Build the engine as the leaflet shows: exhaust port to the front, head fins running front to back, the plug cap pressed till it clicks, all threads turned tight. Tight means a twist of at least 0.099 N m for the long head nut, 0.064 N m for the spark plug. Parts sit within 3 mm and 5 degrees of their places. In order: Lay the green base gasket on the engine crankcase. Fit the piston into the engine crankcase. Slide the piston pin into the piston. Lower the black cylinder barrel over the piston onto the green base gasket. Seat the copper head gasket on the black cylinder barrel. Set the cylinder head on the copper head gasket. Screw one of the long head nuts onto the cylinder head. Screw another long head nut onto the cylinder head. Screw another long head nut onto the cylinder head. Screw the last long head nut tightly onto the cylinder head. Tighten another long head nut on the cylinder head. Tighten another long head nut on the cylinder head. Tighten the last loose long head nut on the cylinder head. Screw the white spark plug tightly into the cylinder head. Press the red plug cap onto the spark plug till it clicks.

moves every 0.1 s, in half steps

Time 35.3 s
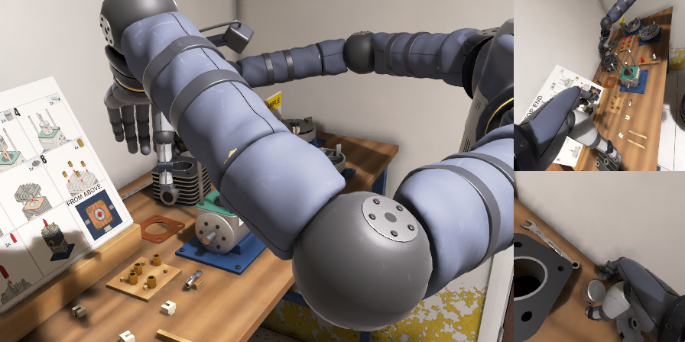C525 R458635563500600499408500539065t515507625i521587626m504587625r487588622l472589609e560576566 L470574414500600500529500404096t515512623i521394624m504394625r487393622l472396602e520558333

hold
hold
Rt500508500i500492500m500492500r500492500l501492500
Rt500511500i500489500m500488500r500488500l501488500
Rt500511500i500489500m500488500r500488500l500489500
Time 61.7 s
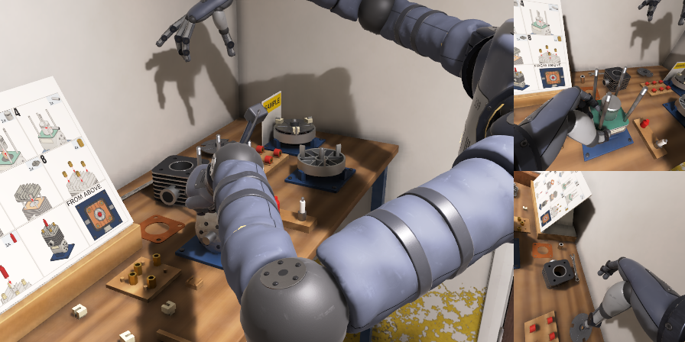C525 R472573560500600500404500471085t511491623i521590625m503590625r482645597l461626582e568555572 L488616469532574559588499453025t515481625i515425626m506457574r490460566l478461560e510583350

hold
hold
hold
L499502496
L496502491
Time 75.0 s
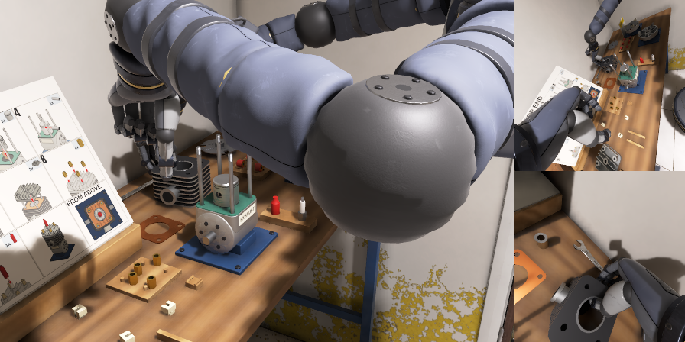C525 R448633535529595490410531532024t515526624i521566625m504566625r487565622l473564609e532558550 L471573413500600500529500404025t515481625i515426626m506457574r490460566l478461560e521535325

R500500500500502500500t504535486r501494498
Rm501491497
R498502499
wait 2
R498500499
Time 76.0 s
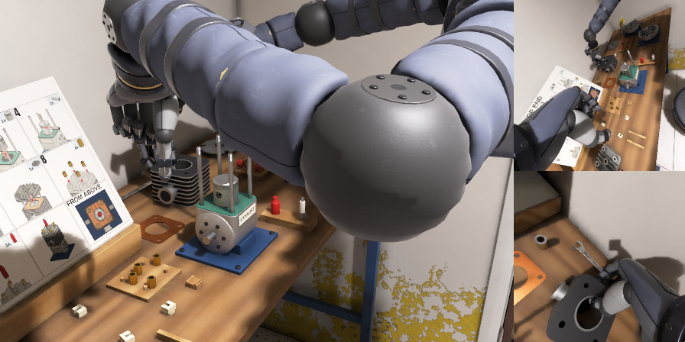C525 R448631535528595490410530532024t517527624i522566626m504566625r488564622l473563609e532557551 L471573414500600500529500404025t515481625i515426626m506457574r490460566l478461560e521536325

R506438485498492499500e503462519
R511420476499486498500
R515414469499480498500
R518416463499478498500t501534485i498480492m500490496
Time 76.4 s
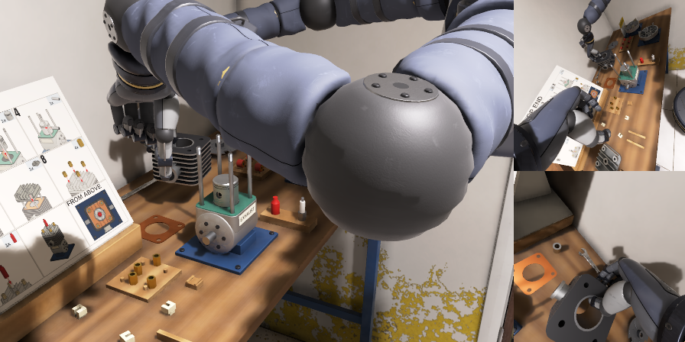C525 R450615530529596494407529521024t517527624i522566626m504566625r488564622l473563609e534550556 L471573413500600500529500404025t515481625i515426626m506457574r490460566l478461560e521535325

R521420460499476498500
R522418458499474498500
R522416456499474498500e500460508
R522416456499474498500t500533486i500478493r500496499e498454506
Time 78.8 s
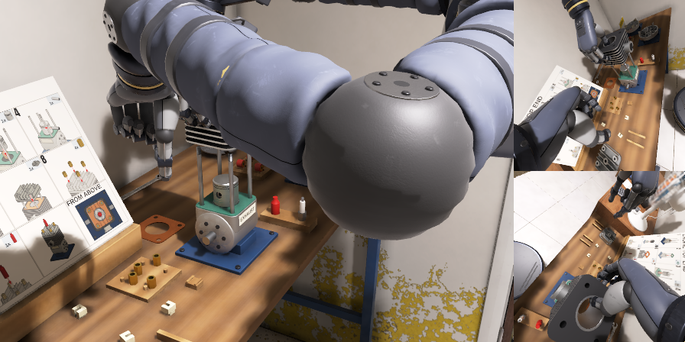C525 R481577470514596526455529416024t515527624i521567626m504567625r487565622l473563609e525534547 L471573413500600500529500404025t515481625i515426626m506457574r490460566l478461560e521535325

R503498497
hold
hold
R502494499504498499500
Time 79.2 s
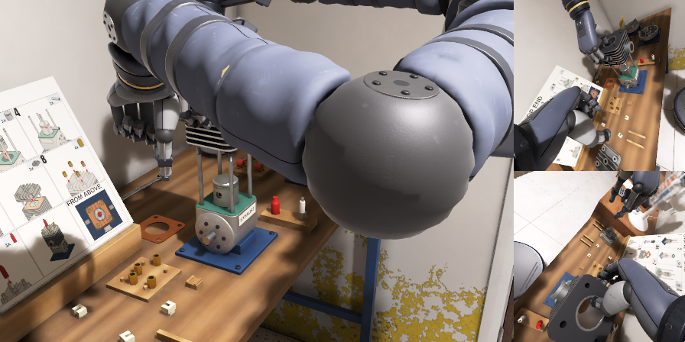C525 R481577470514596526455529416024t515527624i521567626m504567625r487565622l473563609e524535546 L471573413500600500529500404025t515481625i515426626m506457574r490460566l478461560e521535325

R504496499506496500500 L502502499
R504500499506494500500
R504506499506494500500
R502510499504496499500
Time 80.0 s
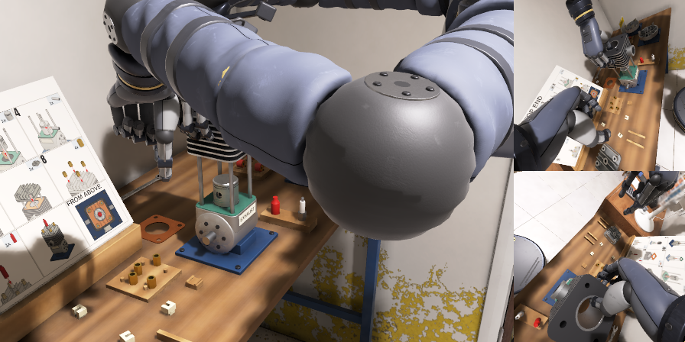C525 R482583470512595530459532415024t515527624i521567626m504567625r487565622l473563609e524537546 L471573413500600500529500404025t515481625i515426626m506457574r490460566l478461560e521535325

R502518499
R502524499
R502530499
R502534501
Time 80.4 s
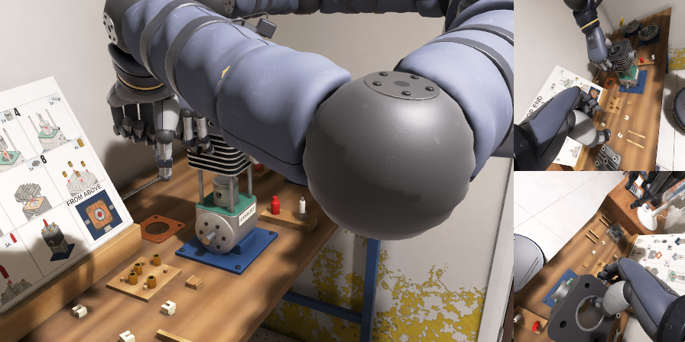C525 R482590470512595529459532415024t515527624i521567626m504567625r487565622l473563609e524540546 L471573413500600500529500404025t515481625i515426626m506457574r490460566l478461560e521535325

R502536501
R502534501
R502532499
R502526499e502508501
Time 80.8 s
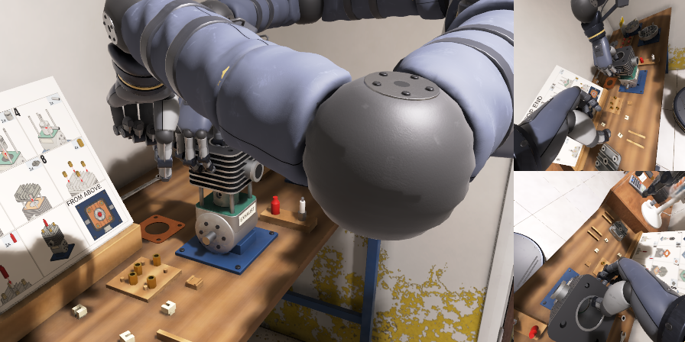C525 R482598470512595529459532415024t515527624i521567626m504567625r487565622l473563609e525545545 L471573413500600500529500404025t515481625i515426626m506457574r490460566l478461560e521535325

R502524499e502506501
R502524499e500502500
R502524499e500502500
R500524500e501506498
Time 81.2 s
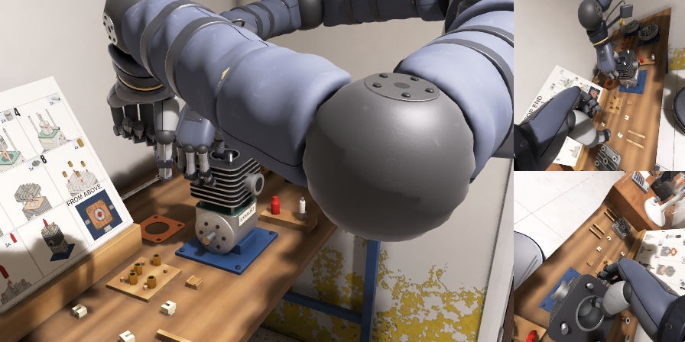C525 R482604470512595529458532415024t515527624i521567626m504567625r487565622l473563609e525547545 L471573413500600500529500404025t515481625i515426626m506457574r490460566l478461560e521535325

R500522500e501506498
R502516499e500500500
R502510499e500498500
R502506499e500498500
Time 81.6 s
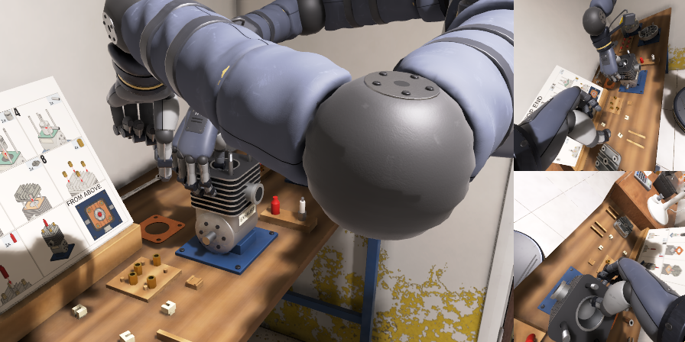C525 R482609470512595529458532415024t515527624i521567626m504567625r487565622l473563609e526550545 L471573413500600500529500404025t515481625i515426626m506457574r490460566l478461560e521535325

Re498494499
hold
R501498498
hold
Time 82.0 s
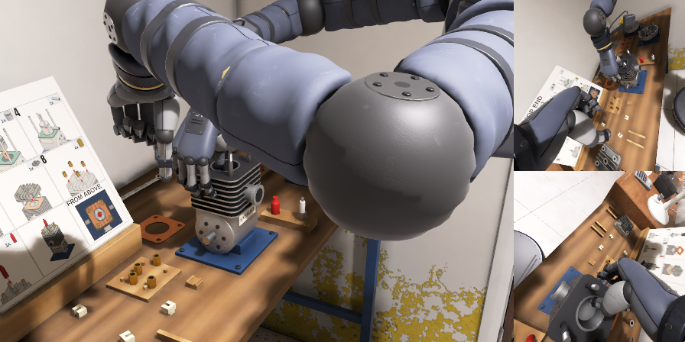C525 R482609470512595529458532415024t515527624i521567626m504567625r487565622l473563609e526550545 L471573413500600500529500404025t515481625i515426626m506457574r490460566l478461560e521535325

hold
R502504501500498500500t499525492i499484495m501491497r501495499
Rt499509498i500494499m500497499r500498500
Rt500499500i500501500m500501500r500501500l500501500
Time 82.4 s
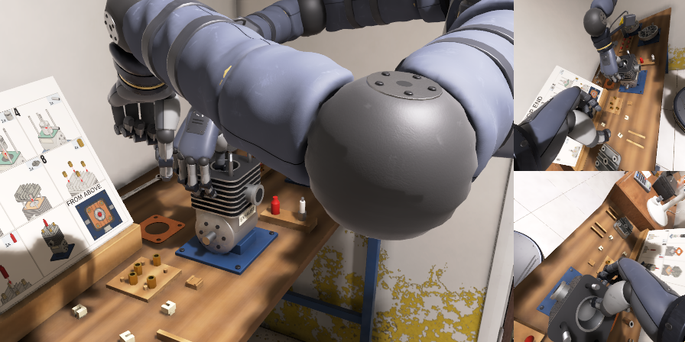C525 R482609470511595529459531414026t515526624i521567626m504567625r487565622l473563609e526551545 L471573413500600500529500404025t515481625i515426626m506457574r490460566l478461560e521535325

Rt500499500i500503500m500503500r500503500l500503500
Rt500498500i500504500m500504500r500504500l500504500
Rt500497499i500504500m500504500r500505500l500505500
Rt500491500i500508500m500507500r500509500l500512500
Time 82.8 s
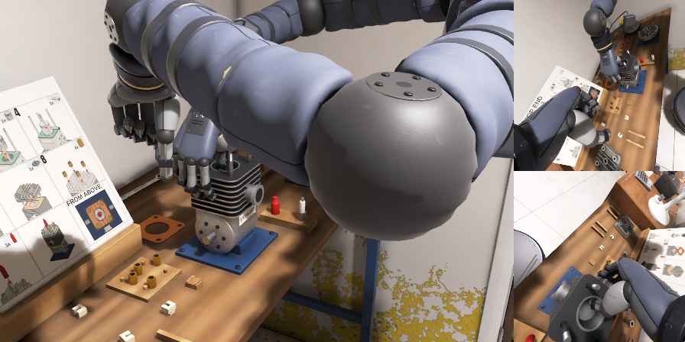C525 R482609470512595530459532414034t515523624i521572626m504571625r487570622l473568609e526550545 L471573413500600500529500404025t515481625i515426626m506457574r490460566l478461560e521535325

Rt500493500i500505500m500505500l500511500
Rt500496500
hold
R500500500
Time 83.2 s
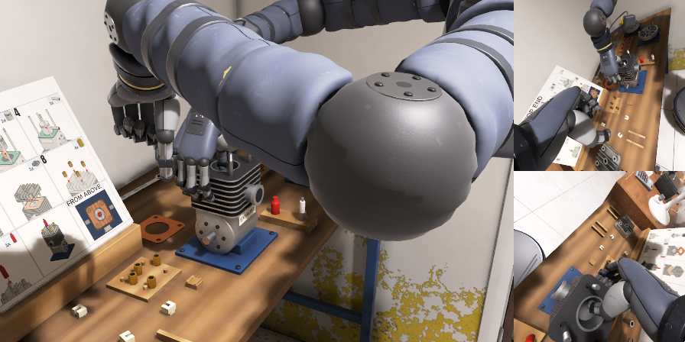C525 R482609470512595530459532414043t515517624i521576626m504576625r487576622l473578609e526550545 L471573413500600500529500404025t515481625i515426626m506457574r490460566l478461560e521535325

R500496500
R500490500
R500478500
R500464500
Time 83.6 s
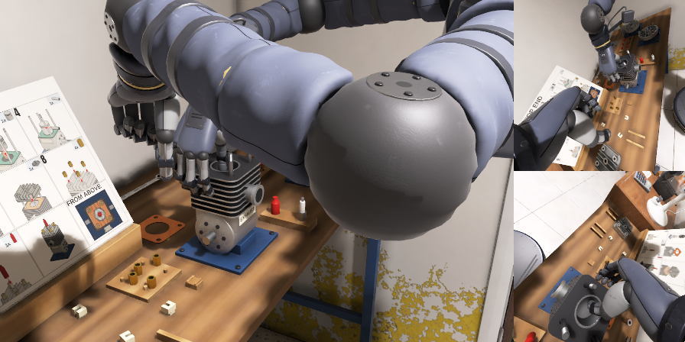C525 R482605470512595530459532414043t515517624i521576626m504576625r487576622l473578609e525549545 L471573413500600500529500404025t515481625i515426626m506457574r490460566l478461560e521535325

R502448501e497464505
R502438501e497460505
R500440500e495458503
R500448500e496466501
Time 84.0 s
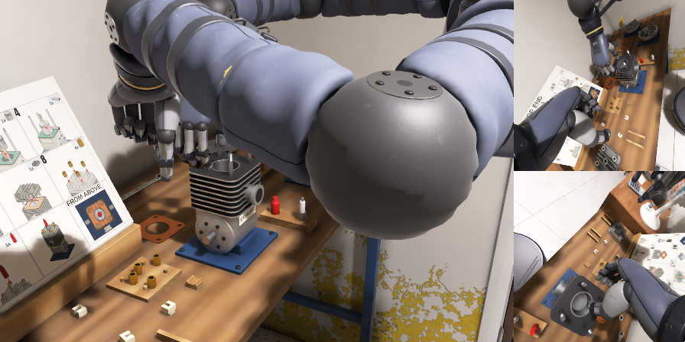C525 R482592470512595529459532414043t515517624i521576626m504576625r487576622l473578609e525542546 L471573413500600500529500404025t515481625i515426626m506457574r490460566l478461560e521535325

R500462500
R500476500
hold
hold
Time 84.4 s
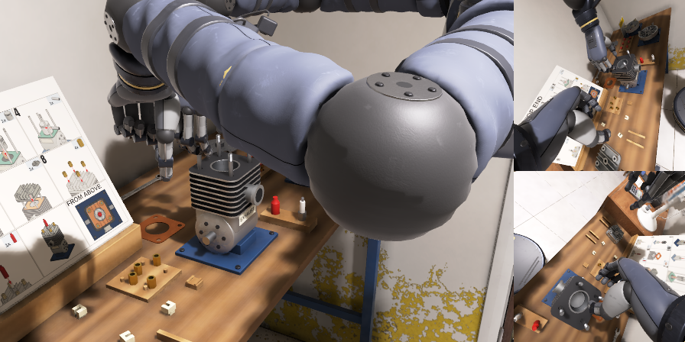C525 R482588470512595530459532414043t515517624i521576626m504576625r487576622l473578609e524539546 L471573413500600500529500404025t515481625i515426626m506457574r490460566l478461560e521535325

R500502500
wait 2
Rt500497501i500504501m500496498r500499499
Rt500488502i498514501m501483488r501486493l501494500
Rt500478501i496523500m501470468r502469477l504475491
Rt500476498i495521498m502475459r502467458l507461470
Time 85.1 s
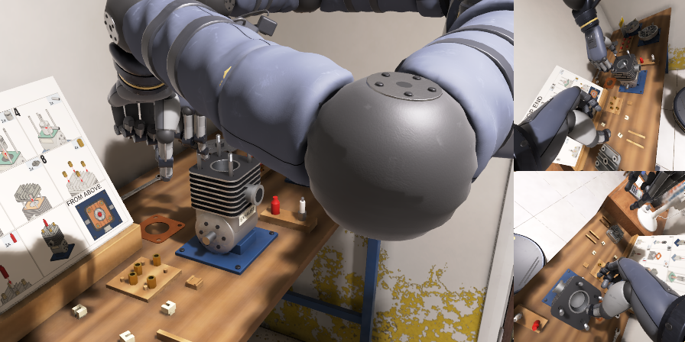C525 R482588470512595530459532414054t515505626i519591627m505556611r490559613l474568608e524539546 L471573413500600500529500404025t515481625i515426626m506457574r490460566l478461560e521535325

Rt500483497i496515497m501487468r500481455l505470455
Rr501495470l502489465
Rm500498493r501500491l500500481
Rm500500495r500500498
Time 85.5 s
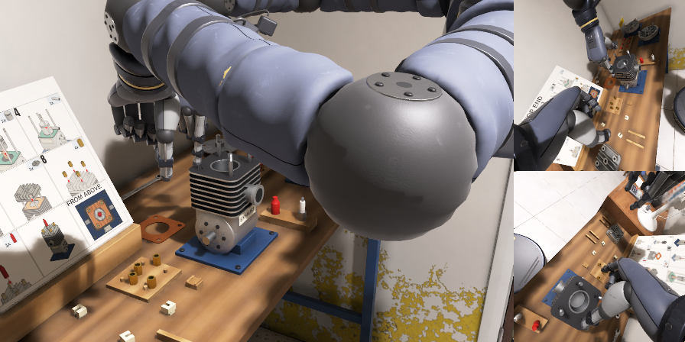C525 R482588470512595530459532414070t515488623i515604624m506543578r490540569l479539563e524539546 L471573413500600500529500404025t515481625i515426626m506457574r490460566l478461560e521535325

Rr500500498l500501497
R497502505498502501500t500506501i500493501r500500497l500500498
R490500514t500511501i500488501
R478498529493502502500t500514501i500488501r500500499
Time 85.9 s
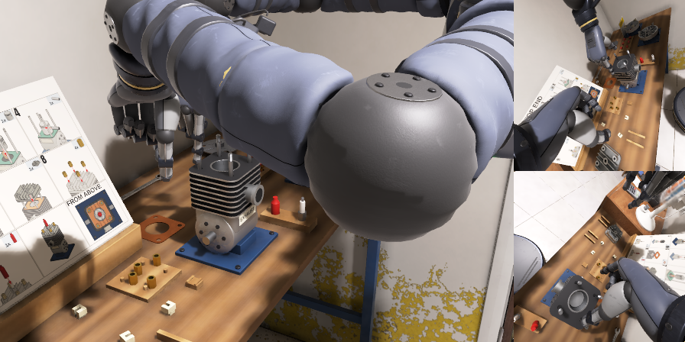C525 R481588471512595529458531414061t515494624i515596626m506543575r490540567l478539560e525539547 L471573413500600501529500404025t515481625i515426626m506457574r490460566l478461560e521535325

R463498546488504505500t500511497i500493498
R452506557484506506500t500511491i500492489
R446520564483506508500t500512483i500489483
R448542563483506508500t501509485i501490484
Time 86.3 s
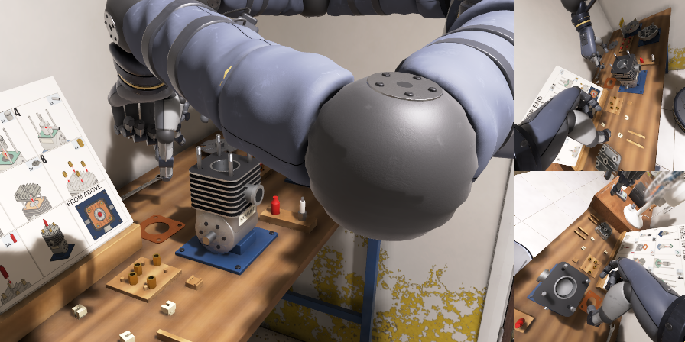C525 R471589482508598518454520413036t516511616i515582616m506544575r490540566l478539560e530543553 L471573413500600500529500404025t515481625i515426626m506457574r490460566l478461560e521535325

R454566554486506507500t501511491i501491492
R461584545488504505500t500508498i500497500e518540509
R465594538490504506500t500506498i501495498m500500498r500500499l501500499e517540505
R467598537492504506500t500500499i501497499m500500499r500501500l501500500
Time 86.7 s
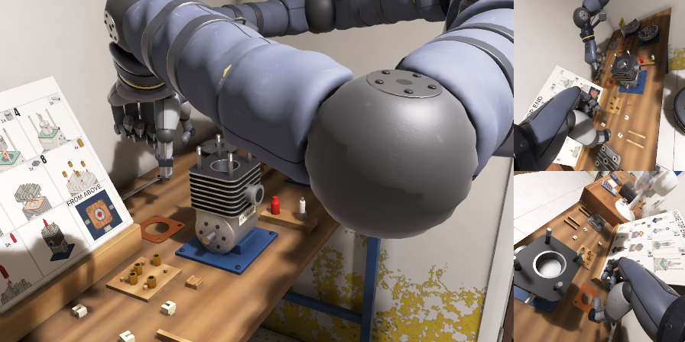C525 R462605492505600508450510414022t516522607i516574609m506544574r490540566l478539559e534553555 L471573413500600501529500404025t515481625i515426626m506457574r490460566l478461560e521535325

R469600537492504506500t501501499i501495499
R470596535490504506500m500500501
R475586533492502506500t500502500
R481568526495502505500t500503500i500496499m501500500r500500499
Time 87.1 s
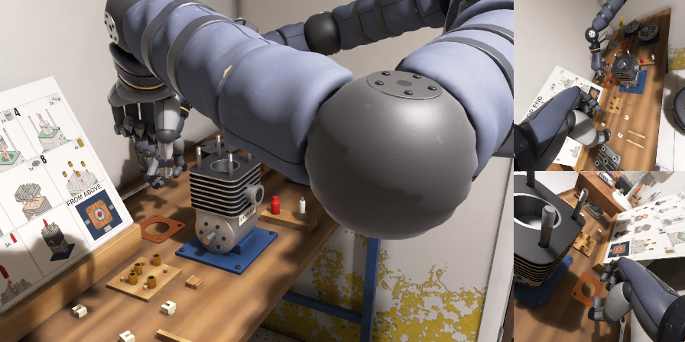C525 R455625500502600502448502415019t517523606i517569608m506543574r490541566l479539560e536564552 L471573413500600500529500404025t515481625i515426626m506457574r490460566l478461560e521535325

R485544517497502503500t500510497i501490496m500500497r500500497l500500498
R492526508t500501500i500499500m500501500r500499500l499500500
Ri499504502m500500501r500500501l500500501
Ri499506502
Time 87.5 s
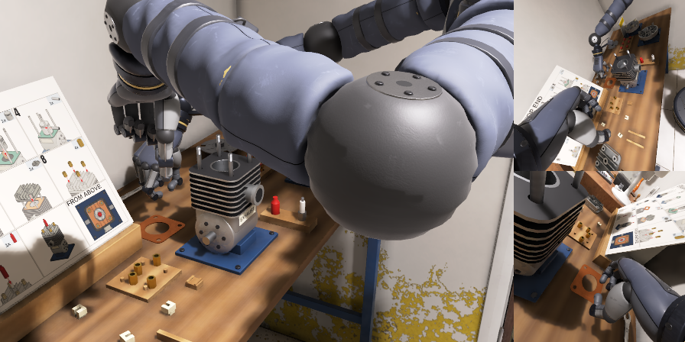C525 R453632502500600500447500415014t517526606i517566607m506544574r490540566l478539559e536568549 L471573413500600500529500404025t515481625i515426626m506457574r490460566l478461560e521535325

hold
hold
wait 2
R498502499
hold
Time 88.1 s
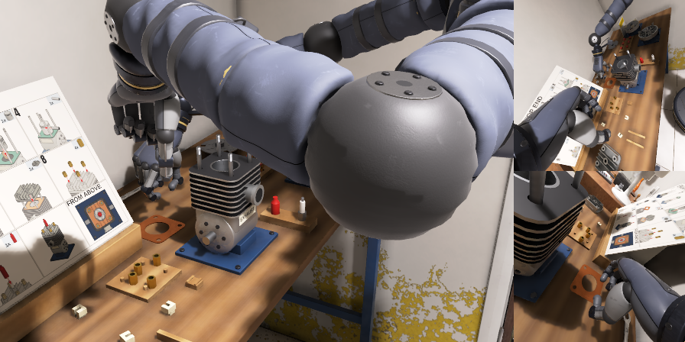C525 R453632502500600500447500415017t517525606i517569607m506544574r490540566l479539560e536568549 L471573413500600500529500404025t515481625i515426626m506457574r490460566l478461560e521535325

R498502499498500499500
hold
R500502500
hold
R500508500
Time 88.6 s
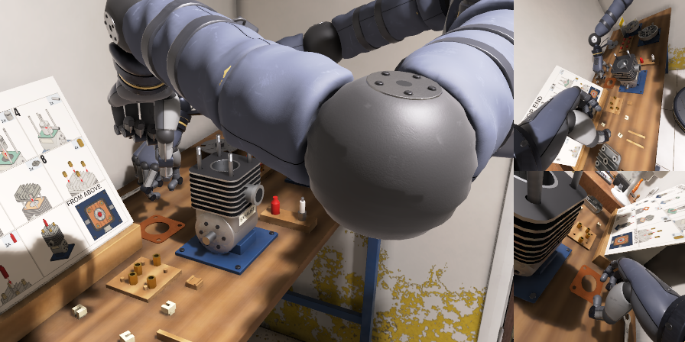C525 R453632502500600500447500415017t517525606i517569607m506544574r490540566l479539560e536568549 L471573413500600500529500404025t515481625i515426626m506457574r490460566l478461560e521535325

R500516500
R500528500
R499540502
R502550501e499512487
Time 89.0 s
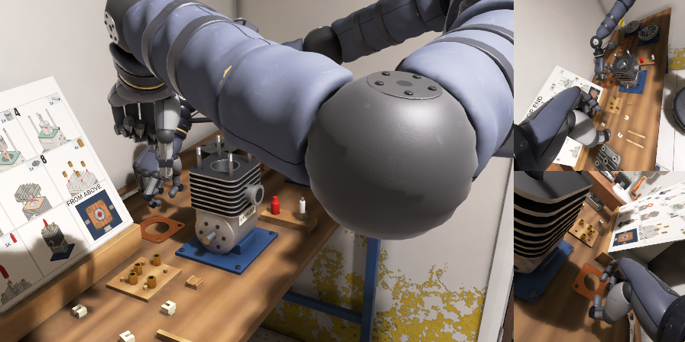C525 R453637502501600500447500415017t517525606i517569607m506544574r490540566l479539560e536570547 L471573413500600500529500404025t515481625i515426626m506457574r490460566l478461560e521535325

R500552500501500502500
R500546500
R500536500
R500524500
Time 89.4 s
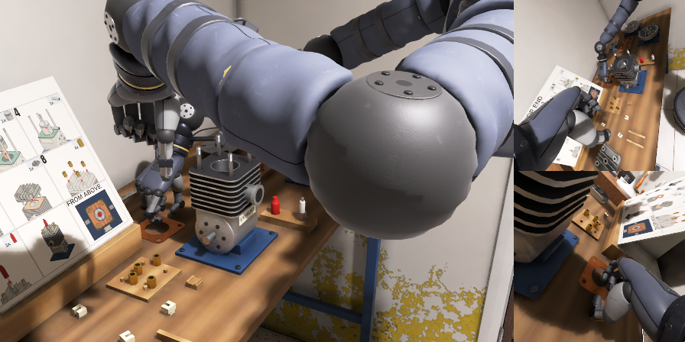C525 R453646502500600500447500415017t517525606i517569607m506544574r490540566l479539560e535574543 L471573413500600500529500404025t515481625i515426626m506457574r490460566l478461560e521535325

R500516500
R499508502
hold
hold
Rt500505500i500496501
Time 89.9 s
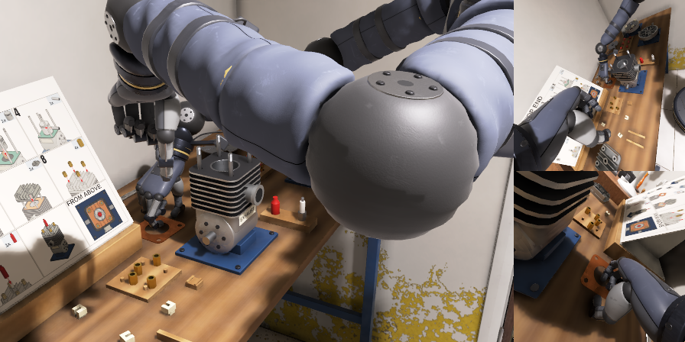C525 R453648502499600500447500415016t517525606i517569607m506544574r490540566l479539560e535575542 L471573413500600500529500404025t515481625i515426626m506457574r490460566l478461560e521535325

hold
Ri501496501
Rt501502500i501496500
Ri500496500
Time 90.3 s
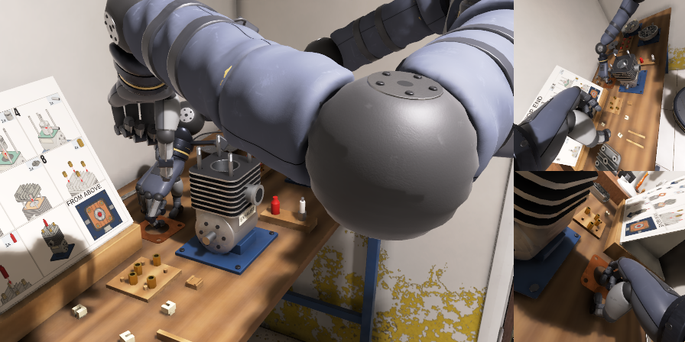C525 R453648502499600500447500415009t517530606i518564607m506543574r490540566l479539560e535575542 L471573413500600500529500404025t515481625i515426626m506457574r490460566l478461560e521535325

Rt500502500i500496500
Rt500503501i500496501
Rt500503500i500496501
Rt500501500i500498501
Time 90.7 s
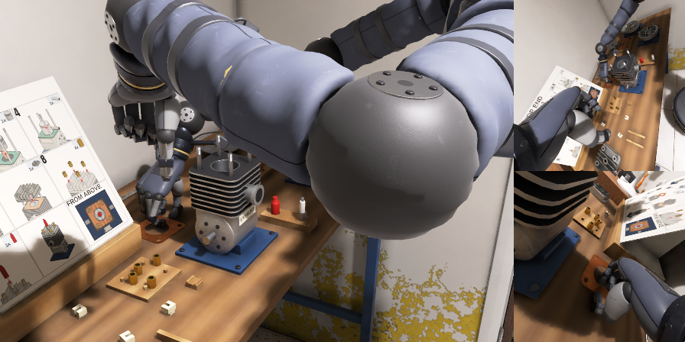C525 R453647502499600500447500415006t517531607i518561608m506543574r490540566l479539560e535575542 L471573413500600500529500404025t515481625i515426626m506457574r490460566l478461560e521535325

Rt500502499i500498499r500500499l500500499
Rt501504497i501496497m500500497r500500497l500500497
Rt501507496i501494496l501500497
Ri501494497m500500497r500500497
Rt500507497i501492497m500500497r500500497l501501497
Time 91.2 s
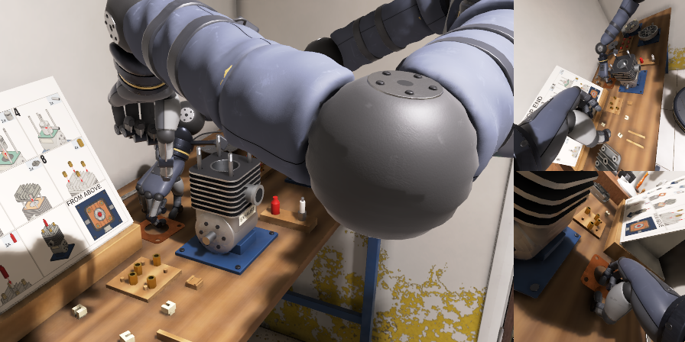C525 R453648502499600500447500415005t518532606i518561607m507544571r490540563l479539557e535575542 L471573413500600500529500404025t515481625i515426626m506457574r490460566l478461560e521535325

Rm500500497
Rm500500497r500500497l500500498
Rm500500497r500500497l500500498
hold
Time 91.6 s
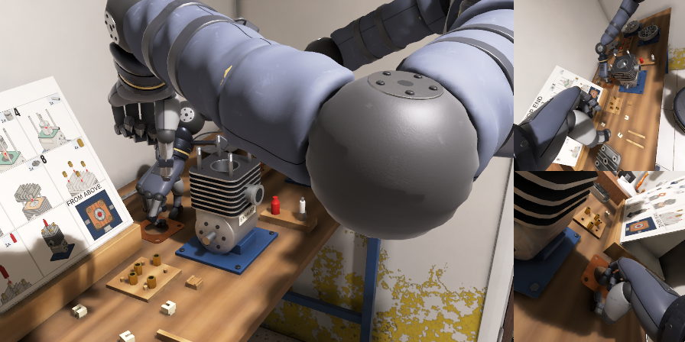C525 R453648502499600500447500415006t518532607i518561608m507544567r490540560l479540554e535575542 L471573413500600500529500404025t515481625i515426626m506457574r490460566l478461560e521535325

R500502500m500500497r500501497l500501498
R500496500
R500486500
R502470501m500501498r500501499l500501499
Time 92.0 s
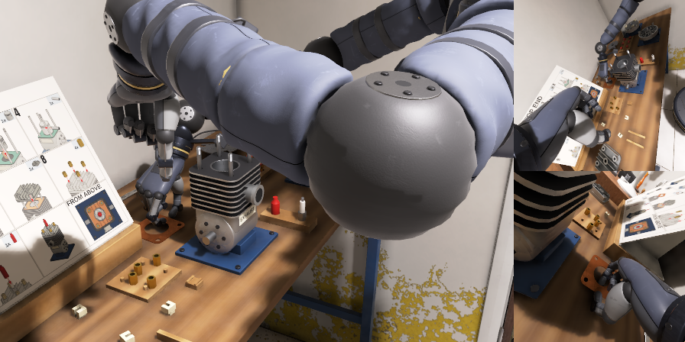C525 R453646502499600500447500415005t518532607i518561608m507544565r490541557l478541552e536574543 L471573413500600500529500404025t515481625i515426626m506457574r490460566l478461560e521535325

R504454499
R509436496
R514420495498498499500r499501499e508456546
R519410493
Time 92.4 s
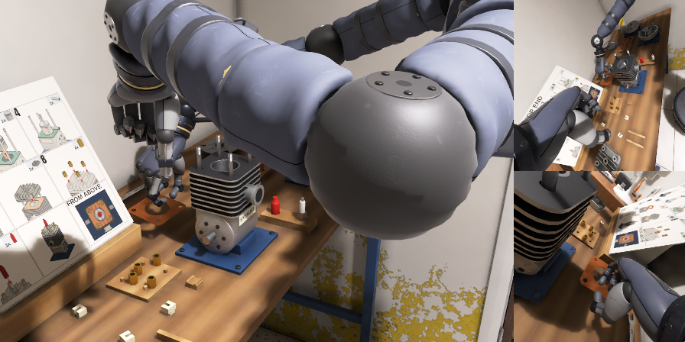C525 R455633502499600500448500415006t517532607i518561608m507545563r490542556l478542551e537568551 L471573413500600500529500404025t515481625i515426626m506457574r490460566l478461560e521535325

R521402491
R523398490498500501500
R523396490
R523398490498498499500e507448529
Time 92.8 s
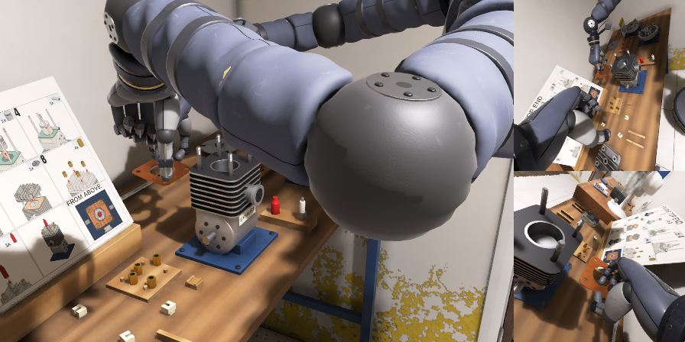C525 R460611499498600499448498415006t517532607i518561608m507545563r490542556l478542551e540559559 L471573413500600500529500404025t515481625i515426626m506457574r490460566l478461560e521535325

R524400488498498499500e506448524
R533410486498498501500e510458523
R544428481498498501500e518466526
R559452474496496501500e524474527
